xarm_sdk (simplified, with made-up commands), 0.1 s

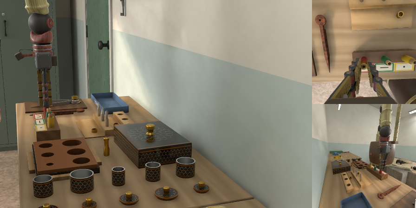R 318 363 98, 0 0 -100, 8 -100 0, 17. Camera 345 -1112 449, 25 94 -25, 97 -25 1
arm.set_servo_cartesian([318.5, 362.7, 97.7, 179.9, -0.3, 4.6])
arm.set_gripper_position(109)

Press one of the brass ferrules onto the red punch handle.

arm.set_servo_cartesian([318.3, 362.7, 98.2, 180.0, -0.2, 4.5])
arm.set_gripper_position(0)
